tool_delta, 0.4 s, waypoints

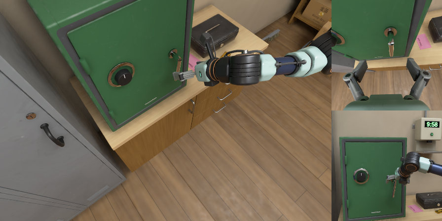R 54 545 464, -56 63 54, 79 20 58, 96. Camera 1444, -3 87 49, 100 3 0

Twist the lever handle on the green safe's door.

R463509531
